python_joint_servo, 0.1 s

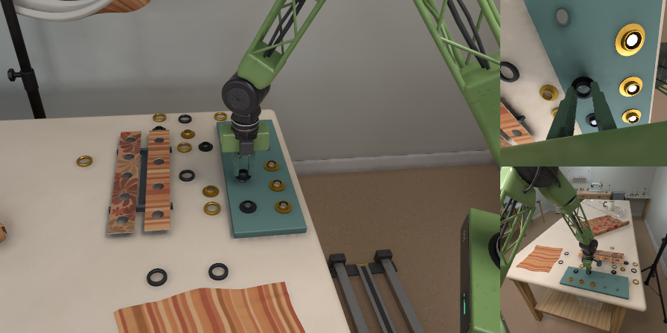R joints 2 35 120 0 26 61, 732 -20 42, 0 0 -100, -89 -46 0, 25. Torso joints 666. Base. Camera 436 830 784, 24 -74 -62, -94 -34 4
arm.servo_j([0.029, 0.604, 2.088, -0.004, 0.450, 1.063])
arm.gripper.move(0.025)
torso.move(0.666)
base.move(0.000, 0.000, 0.000)

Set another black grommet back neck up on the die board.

arm.servo_j([0.030, 0.609, 2.086, -0.004, 0.446, 1.063])
arm.gripper.move(0.015)
